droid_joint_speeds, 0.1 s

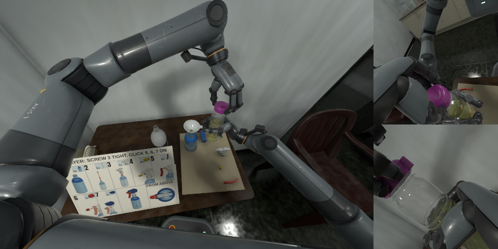R joints 3 51 -21 129 107 -24 36, 473 -33 299, -18 98 0, 98 18 -3, 12, tips 17 16 122, 24 51 125, 6 39 120, -12 42 118. L joints 89 37 -56 91 125 -85 -53, 470 -78 400, 0 1 -100, 63 78 1, 38, tips 16 -20 123, 26 -74 125, 6 -75 124, -13 -40 60. Torso joints 698. Base. Head 6 49. Camera 129 8 680, 66 7 -75, 10 -100 0

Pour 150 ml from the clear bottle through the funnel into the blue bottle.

[-0.02, -0.04, 0.00, -0.04, 0.02, -0.03, -0.07, 1.00, 0.000, 0.000, 0.000, 0.000, 0.000, 0.000, 0.000, 0.000, 0.000, 0.000, 0.000, 0.000, 0.13, 0.70, -0.41, 1.01, -0.74, 1.19, 2.09, 0.76, 0.000, 0.000, 0.000, 0.000, 0.000, 0.000, 0.000, 0.000, 0.000, 0.000, 0.000, 0.000, 0.016, 0.000, 0.000, 0.00, 0.00, 0.00]
